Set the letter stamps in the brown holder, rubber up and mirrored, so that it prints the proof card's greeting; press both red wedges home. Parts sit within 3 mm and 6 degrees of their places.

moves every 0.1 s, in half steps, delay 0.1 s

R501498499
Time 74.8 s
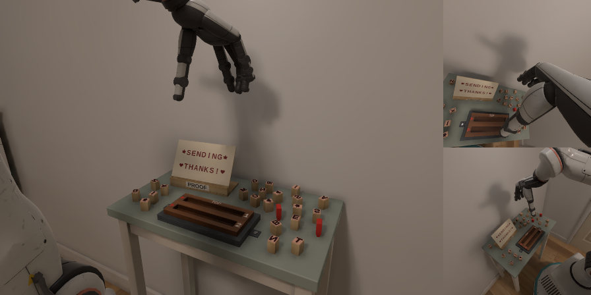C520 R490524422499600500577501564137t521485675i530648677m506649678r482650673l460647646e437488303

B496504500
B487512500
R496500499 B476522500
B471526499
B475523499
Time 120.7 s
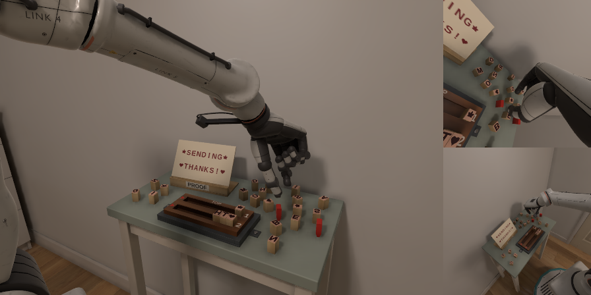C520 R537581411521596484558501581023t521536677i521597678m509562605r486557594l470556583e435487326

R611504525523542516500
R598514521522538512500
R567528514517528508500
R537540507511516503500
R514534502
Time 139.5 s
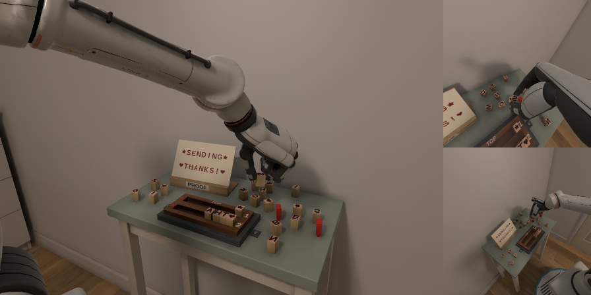C520 R520576412484591537598510516006t521547676i522585678m509564589r486561580l469559572e422487315

R477500492500460506500
R471500492499456504500
R469500492499450504500
R466502492499444507500
R463506493499440507500
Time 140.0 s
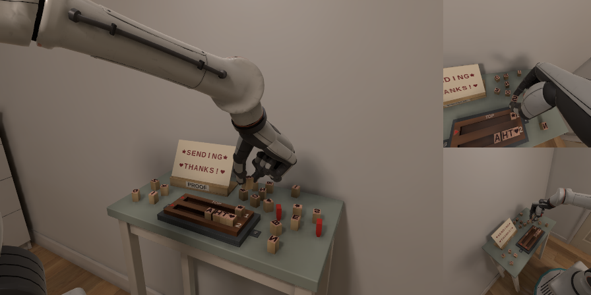C520 R513576410470591528585513551006t521547676i522585678m509564589r486561580l469559572e423486316

R464520494497446506500
R469536495497454506500
R479548496497470506500
R490548496499486504500
R494536497500494503500
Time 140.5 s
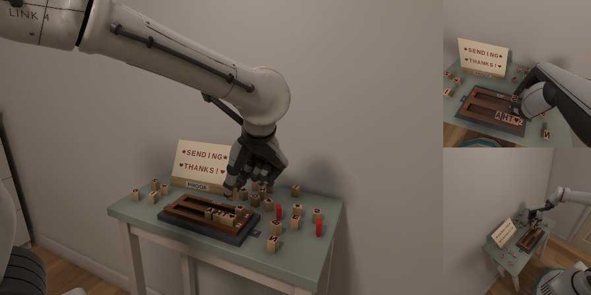C520 R504584407458591508553517583006t521547676i522585678m509564589r486561580l469559572e434487323

R499520499
R499508499
hold
hold
hold
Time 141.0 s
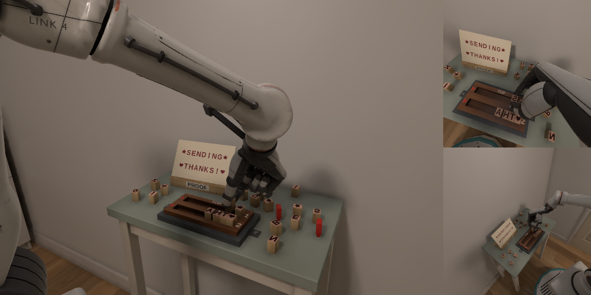C520 R503588407457590508551517584006t521547676i522585678m509564589r486561580l469559572e435487323

hold
R501500499
R506502497498498496500
R508502497498498493500
R506504500
R503508503500500497500
R500510500504500496500
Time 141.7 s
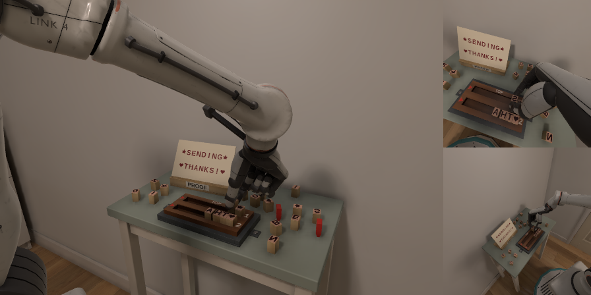C520 R505590407460592507551516584006t521547676i522585678m509564589r486561580l469559572e436487324

R497506494511500494500
R495504490518500490500
R495502487521500487500
R497502489517502491500
R498500493508502497500
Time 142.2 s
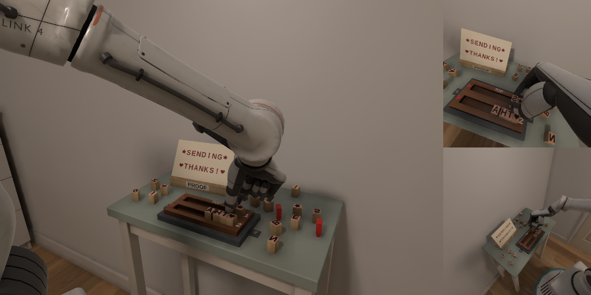C520 R504591406468593519552500586006t521547676i522585678m509564589r486561580l469559572e431487321

R500500497501500499500
hold
Rt500510497i502490497r500500499
Rt500505499i501495499
R499500499t500499500i499500500r500500501
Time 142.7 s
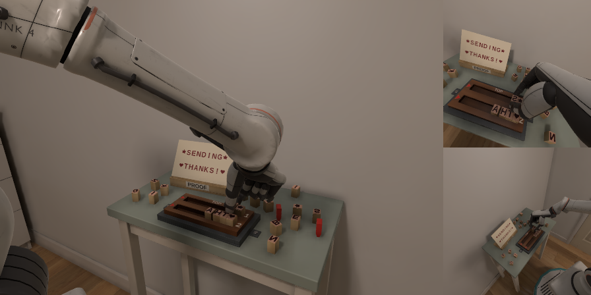C520 R505591406469593521552498585007t521547676i523585678m509564589r486561580l469559572e430487320

Ri499501500r500500501
R500500500t500498500i500501500
R500498500t500497500i500502499
R501496501t500496500i500503499r500500499
R501490501t500495500i499503500
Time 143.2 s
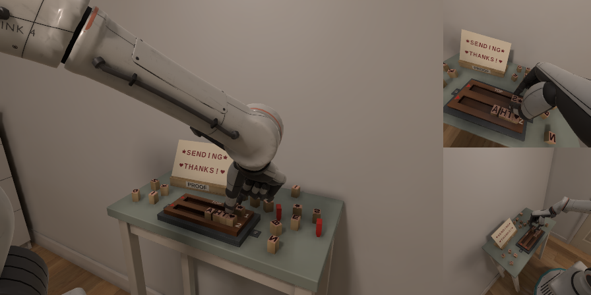C520 R505591406469593521552498585010t521545676i522588677m509564589r486561580l469559572e430487320

R500482500t500498500i500501500
R500470497t500494500i500506500m500499506r499500504l500498505
R504462493499500499500i500506500r500498505
R512466478496500493500m500499511r500495506l501497505
R526484458491502486500m500500506r500498507l501499506
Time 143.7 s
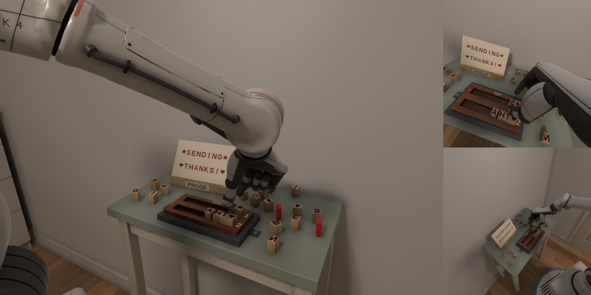C520 R506584404471594519552498585022t521536676i522596678m509562597r486558585l469557577e426486318

R539494438485504481500m499501505l501499506
R547498421481504474500t500500501m499500503r500501505l501500505
R549498419479504472500i499500501m500500503r500500503
R546502422480504475500m500500503r500500503
R538514440484502479500m500500503l500500501
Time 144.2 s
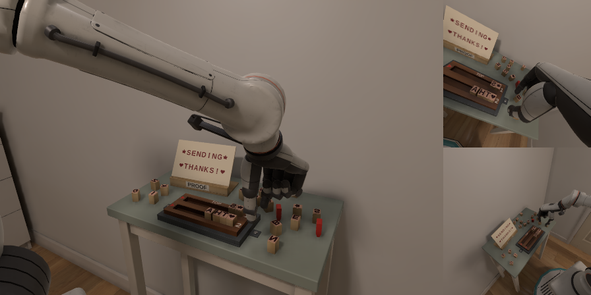C520 R518584386491599507555499583023t521536677i521597678m509562603r486558593l470556584e420487316

R523528461488502486500
R511532480
R504524493497500497500
R501512499
R499504499499500499500
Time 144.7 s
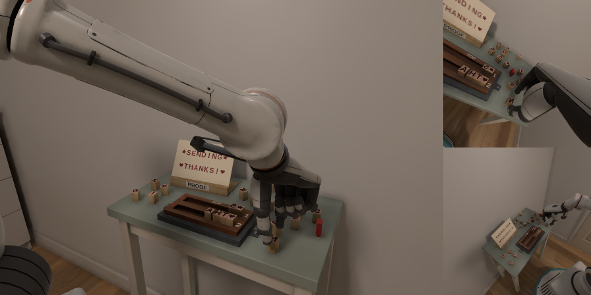C520 R524590378500600501556500583022t521536677i521597679m509562605r486558594l469556585e420487316

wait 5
R500500500
hold
R500500500
hold
hold
R500500500t500501500i500498500
R501504501
R503508503t500502499i500496499
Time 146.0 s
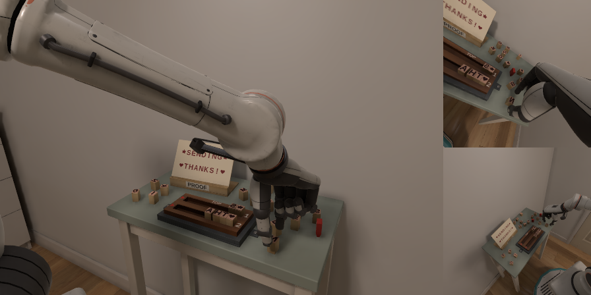C520 R524590378500600500556500583022t521536677i521597679m509562605r486558594l469556585e420487316

R501510501i500498499
R500510500t500501500
R499510499
R499510499t500501500i500497500
R499510499t500507500i501492500
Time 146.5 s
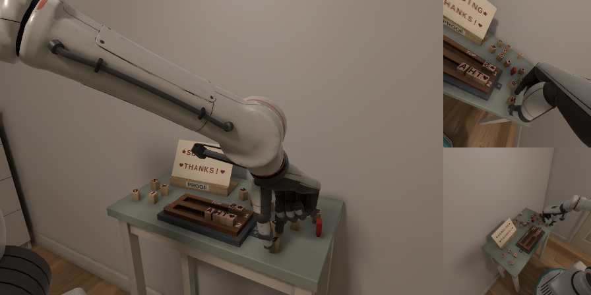C520 R524593379500600500556500583019t521538677i522594678m509562605r486558594l469556585e422487316

R500510500t500512500i501489500
R500510500t500511500i501493500
R499508499t500502499i500497499m499500499r500500499l501500499
R499506499m500500496r500500496l501500496
Rm500500495
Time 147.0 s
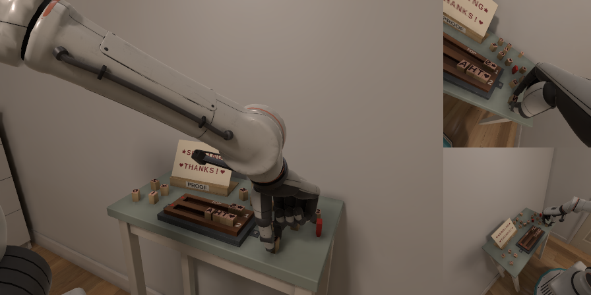C520 R524596379500600500556500583007t521547677i522587678m509562605r486558594l470556585e423486317

Rt501504499i500497499m500500495r500500496l500500496
Ri500497500m500500496r500501496l500501497
R500496500t501507499i501496499
R500486500t501510498i501492498m500500496r500501497l500501497
R496472502t501511497i501490497m500500496r500501496l501501497
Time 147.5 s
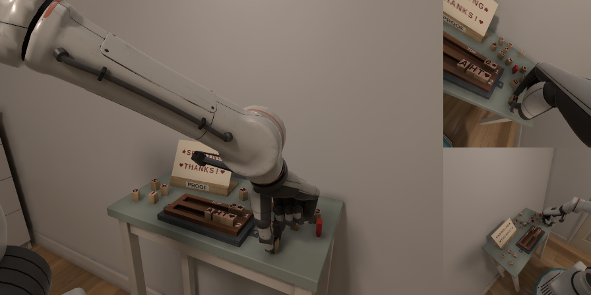C520 R524596379500600500556500583007t522546676i523585678m509563598r486558587l470557578e422487317

R486450509499498501500i501489497m500500496l501501497
R472432521496498502500m500500496r499501496l500501497
R446424540494498503500m500500496l500501497
R422432556492496506500m500501496r499501497l500501498
R411452565490496507500
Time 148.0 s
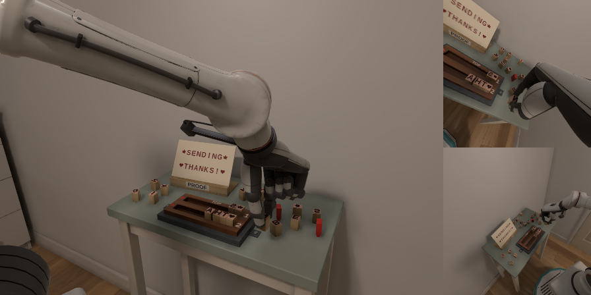C520 R517582383499600497555503583006t522547676i522585678m509563592r486559582l469558574e414487313

R408476568490496507500r500502498l500501499
R408492568490494507500
R413502563490494507500
R432518549495496506500
R454536534497498506500
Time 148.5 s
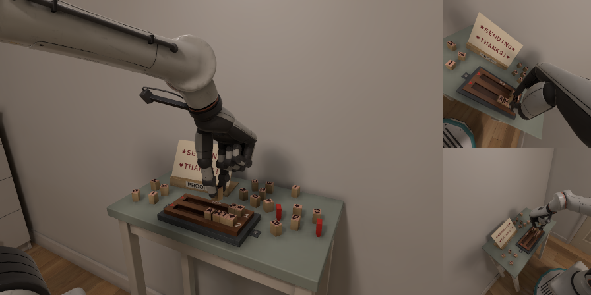C520 R490576401495599486551515584007t522547676i522585678m509564590r486561579l469560572e414488304

R478548515
R493552504
R499538499
R500520497
R500508497
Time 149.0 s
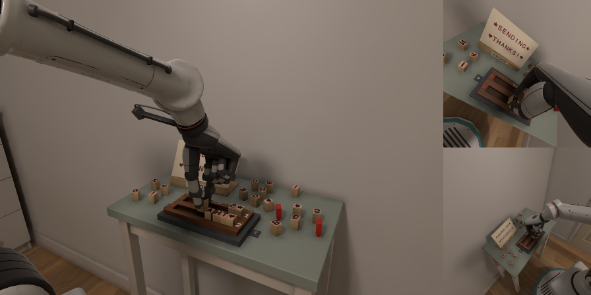C520 R486587405493599484551517584007t522547676i522585678m509564590r486561579l469560572e417488307

hold
hold
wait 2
R501500499
R504502496503498500500
R508504494
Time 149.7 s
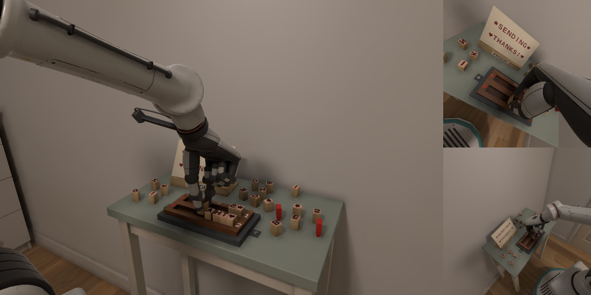C520 R486588404493599485551517585007t522547676i522585678m509564590r486561579l469560572e417488307

R507506496
R504508501
R500508500506500497500
R497508494511500494500
R495506487517500491500
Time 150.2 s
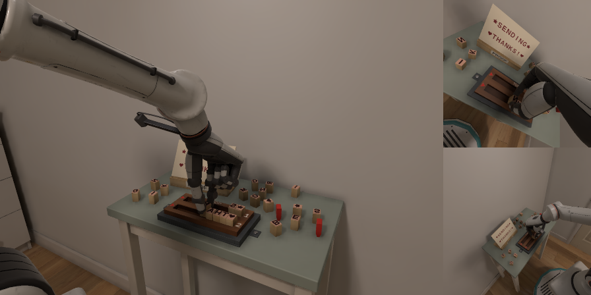C520 R487590404494599489550513586007t522547676i522585678m509564590r486561579l469560572e415488306

R495506487522500488500
R497504489518500490500t500510498m500500499
R498504493
hold
hold
